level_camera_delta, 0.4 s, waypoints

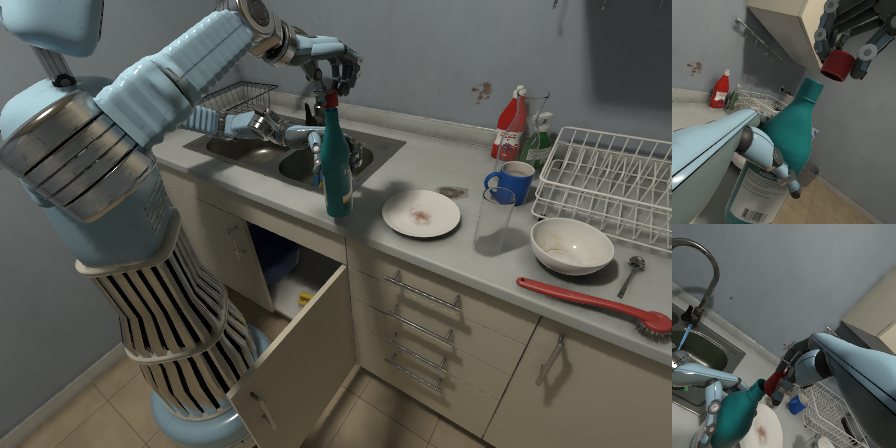R -34 238 705, 9 99 12, 63 -15 77, 32, tips 16 65 127, 25 114 127, 6 112 127, -11 108 122, -27 110 106. L -37 408 714, 13 42 -90, -99 8 -10, 67, tips 15 -44 128, 24 -126 128, 6 -128 128, -12 -130 123, -28 -129 107. Camera 1450, -5 63 77, 100 8 0

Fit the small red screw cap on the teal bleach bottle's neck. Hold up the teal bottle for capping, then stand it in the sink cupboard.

R496507513500500500497t500501500i500498500m500500500r500500500l500500500 L495501496500502500485t500487501i499513499m500507499r500503500l501502501
